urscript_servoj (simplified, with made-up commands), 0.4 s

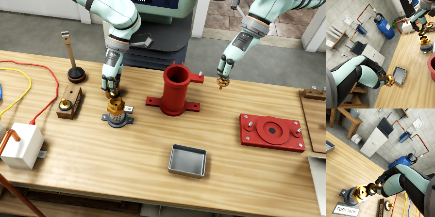R joints 129 45 -102 105 -130 91 -99, 550 -45 175, 0 0 -100, 96 -30 0, 6, tips 13 30 104, 18 48 106, 3 48 105. L joints 103 86 -61 103 125 -84 41, 551 253 302, 0 0 -100, -88 48 0, 5, tips 13 -30 104, 18 -48 105, 3 -47 105. Torso joints 157. Base. Camera 1055 132 803, -59 -3 -81, -14 99 7
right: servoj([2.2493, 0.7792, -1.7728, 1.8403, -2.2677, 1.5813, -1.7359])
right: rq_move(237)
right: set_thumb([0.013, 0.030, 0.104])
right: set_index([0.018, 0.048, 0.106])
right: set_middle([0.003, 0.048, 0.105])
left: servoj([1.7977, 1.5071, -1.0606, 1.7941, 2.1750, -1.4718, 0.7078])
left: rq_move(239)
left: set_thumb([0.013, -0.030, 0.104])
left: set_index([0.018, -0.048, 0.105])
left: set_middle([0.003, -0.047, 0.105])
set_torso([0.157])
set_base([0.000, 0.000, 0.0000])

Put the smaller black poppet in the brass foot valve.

right: servoj([2.2099, 0.7585, -1.7904, 1.8489, -2.3091, 1.5602, -1.6842])
right: rq_move(255)
right: set_thumb([0.013, 0.033, 0.103])
right: set_index([0.018, 0.046, 0.105])
right: set_middle([0.003, 0.046, 0.104])
left: rq_move(255)
left: set_thumb([0.013, -0.038, 0.101])
left: set_index([0.017, -0.043, 0.103])
left: set_middle([0.004, -0.044, 0.103])
set_base([0.000, 0.000, 0.0002])
